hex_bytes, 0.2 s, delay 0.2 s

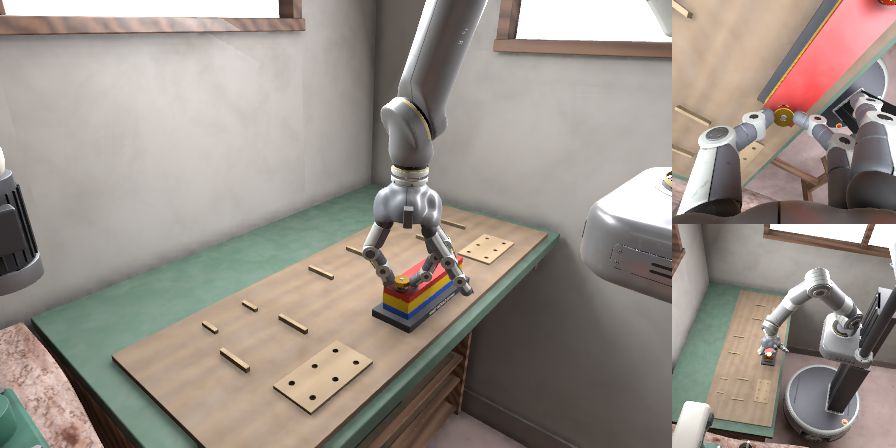R 119 413 712, 0 100 0, 99 0 -13, 23, tips 0 -25 176, 30 95 177, 0 22 178, -30 108 170. Base. Camera 516, 0 40 92, 100 0 0

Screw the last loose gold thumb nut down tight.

8017F87FE8047FA813C898007DF80480082E7EE80083080380081F7ED800800800
